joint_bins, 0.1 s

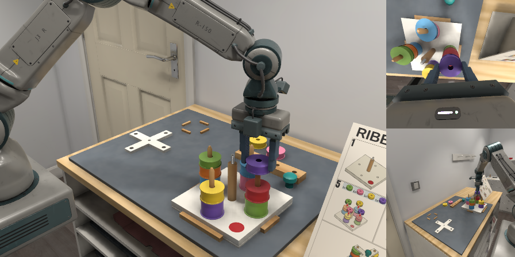R joints 30 40 -25 85 18 59 -69, 462 -417 169, 0 -1 -100, 17 -99 1, 53. Torso joints 575. Base. Camera -144 -839 597, 63 65 -43, 71 -71 -3

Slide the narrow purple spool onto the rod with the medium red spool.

129 131 129 130 129 123 127 101 128 128 128 128
